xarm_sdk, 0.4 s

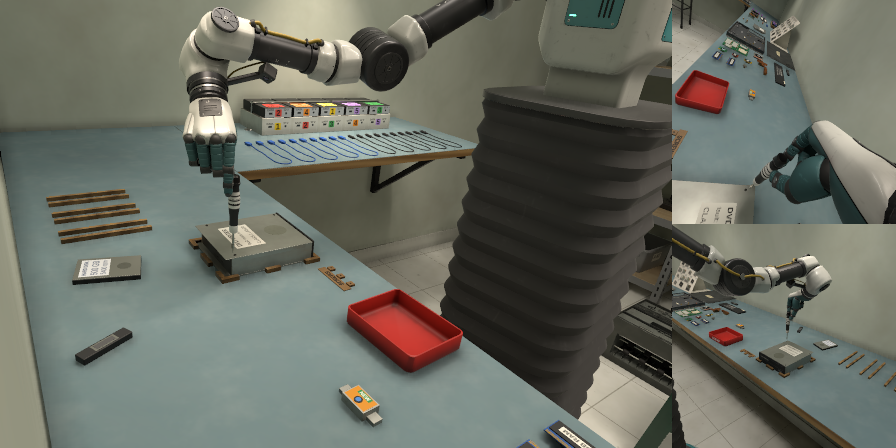R 588 -291 963, -3 16 -99, 51 85 13, 1, tips 20 37 124, 15 62 125, 6 44 67, -10 41 59, -21 38 54. Base. Camera 978 338 1226, -66 -64 -40, -72 68 9
arm.set_servo_cartesian([588.0, -291.2, 963.0, 172.7, -6.0, 150.1])
arm.set_gripper_position(5)
arm.move_thumb(19.5, 37.3, 123.9)
arm.move_index(15.4, 61.6, 125.1)
arm.move_middle(6.4, 44.2, 66.5)
arm.move_ring(-10.2, 41.0, 59.0)
arm.move_little(-20.5, 38.4, 53.9)
base.move(0.0, 0.0, 0.0)

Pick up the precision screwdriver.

arm.set_servo_cartesian([581.8, -293.5, 966.3, 173.0, -6.1, 126.7])
arm.set_gripper_position(0)
arm.move_thumb(19.3, 41.8, 122.5)
arm.move_index(15.7, 56.5, 123.8)
arm.move_middle(6.3, 44.2, 66.5)
arm.move_ring(-10.5, 41.3, 58.7)
arm.move_little(-20.0, 38.8, 54.0)
base.move(0.0, -0.2, 0.0)
